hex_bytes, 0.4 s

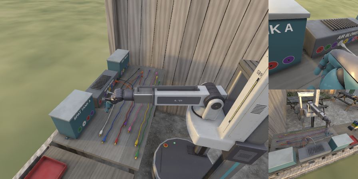R -208 794 749, -32 91 -25, -36 12 92, 11, tips 17 27 104, 18 68 105, 6 36 86, -9 31 78, -18 32 70. Base. Camera 902, 1 62 78, 100 -2 0

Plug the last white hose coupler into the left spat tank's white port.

86668696D9D076D2FBE3F800800800800800800800800800800800800800800800800800800
